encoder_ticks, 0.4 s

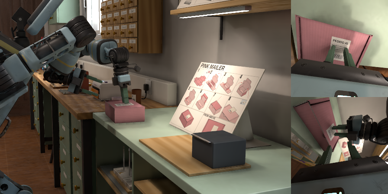R joints 155 -3 -112 127 -121 110 47, 461 -24 145, 91 -25 -33, 34 1 94, 50. L joints 142 1 -107 69 -73 78 66, 586 -35 85, 14 0 -99, 1 -100 1, 27. Torso joints 313. Base. Camera 186 -1707 362, 28 95 -15, 96 -28 0
3808,2012,770,3491,671,3295,2579,50,3662,2057,826,2835,1214,2935,2796,27,313,0,0,2048

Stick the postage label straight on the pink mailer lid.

3821,2008,775,3495,688,3293,2586,50,3656,2059,822,2846,1209,2926,2804,27,312,0,0,2048
